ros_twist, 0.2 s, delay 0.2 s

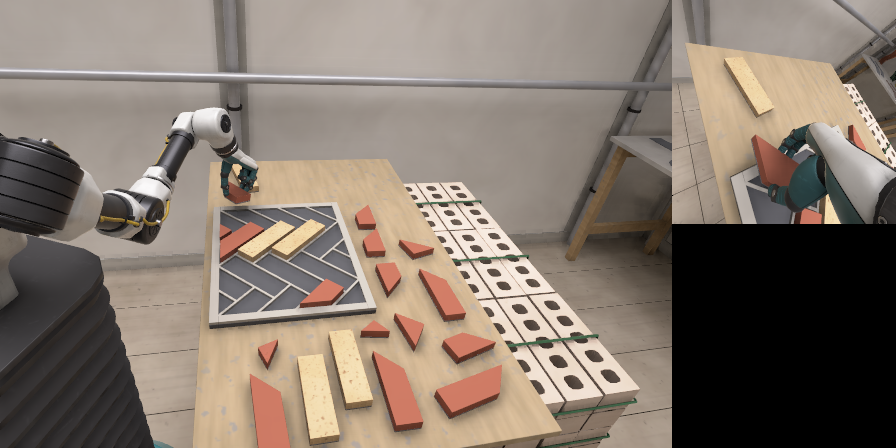R 613 -144 981, -17 8 -98, 88 -44 -19, 43, tips 14 17 124, 23 75 125, 6 75 125, -10 43 56, -22 42 51. Base. Camera -355 -632 1616, 81 16 -57, 25 -96 8

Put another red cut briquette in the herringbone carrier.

twist: {linear: {x: 0.004, y: 0.007, z: -0.001}, angular: {x: 0.01, y: 0.01, z: 0.00}}
gripper: {position: 0.029}
thumb: {thumb_x: 0.000, thumb_y: 0.000, thumb_z: 0.000}
index: {index_x: 0.000, index_y: 0.000, index_z: 0.000}
middle: {middle_x: 0.000, middle_y: 0.000, middle_z: 0.000}
ring: {ring_x: 0.000, ring_y: 0.000, ring_z: 0.000}
little: {little_x: 0.000, little_y: 0.000, little_z: 0.000}
cmd_vel: {linear: {x: -0.106, y: -0.104}, angular: {z: 0.16}}
